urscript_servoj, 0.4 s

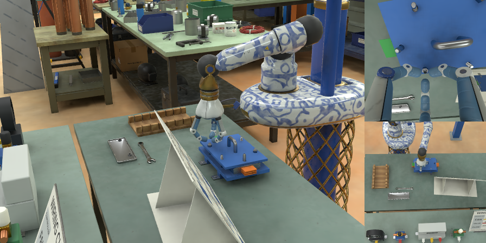R joints -80 68 -76 103 -109 -72 111, 459 249 82, 1 0 -100, 62 79 1, 18, tips 0 -17 133, 15 8 133, -15 8 133. Torso joints 593. Base. Camera 969 1516 703, -29 -88 -37, -94 33 -5
servoj([-1.4026, 1.1900, -1.3253, 1.7972, -1.8982, -1.2527, 1.9421])
rq_move(223)
set_thumb([0.000, -0.017, 0.133])
set_index([0.015, 0.008, 0.133])
set_middle([-0.015, 0.008, 0.133])
set_torso([0.593])
set_base([0.000, 0.000, 0.0000])

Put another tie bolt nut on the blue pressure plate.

servoj([-1.4050, 1.1825, -1.3335, 1.7944, -1.9095, -1.2615, 1.9474])
rq_move(221)
